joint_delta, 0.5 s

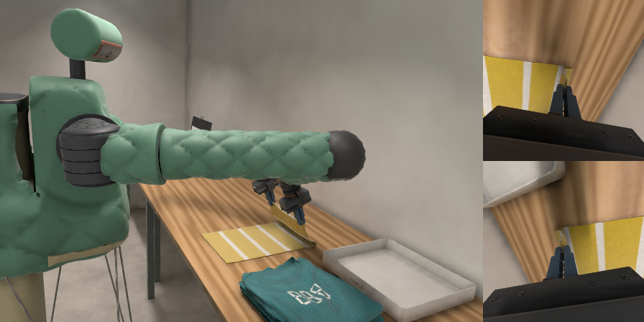R joints 94 27 -112 102 65 -65 -6, 822 -13 112, 38 1 -92, -92 0 -38, 4. L joints 62 46 -70 107 52 -83 -31, 820 206 114, 38 1 -93, 93 1 38, 4. Torso joints 693. Base. Camera 29 -1081 644, 43 87 -23, 90 -43 5

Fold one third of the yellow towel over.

R473513468597325474642496 L440543480601360542583496 T499 B500500500
